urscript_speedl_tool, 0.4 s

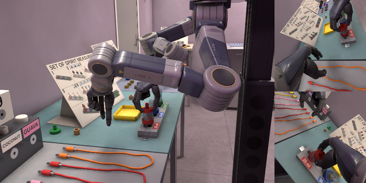R 28 347 940, -1 100 0, -100 -1 -9, 36, tips 15 23 124, 24 72 125, 6 75 125, -10 43 56, -22 42 51. L -109 314 773, 0 100 -1, 27 0 -96, 46, tips 15 -16 124, 24 -77 125, 6 -77 125, -10 -40 66, -22 -39 60. Base. Camera 447, -1 28 96, 100 4 0

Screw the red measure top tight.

speedl(in_tool([0.000, -0.001, 0.000, 0.01, 0.00, 0.75]), a=5) # right
rq_move(199) # right
set_thumb([0.000, -0.014, 0.005]) # right
set_index([0.000, 0.004, 0.000]) # right
set_middle([0.000, 0.007, 0.004]) # right
set_ring([0.000, 0.000, 0.000]) # right
set_little([0.000, 0.000, 0.000]) # right
speedl(in_tool([0.000, 0.000, 0.000, 0.00, 0.00, 0.00]), a=5) # left
rq_move(133) # left
set_thumb([0.000, 0.000, 0.000]) # left
set_index([0.000, 0.000, 0.000]) # left
set_middle([0.000, 0.000, 0.000]) # left
set_ring([0.000, 0.000, 0.000]) # left
set_little([0.000, 0.000, 0.000]) # left
set_base([0.000, 0.000, 0.000])
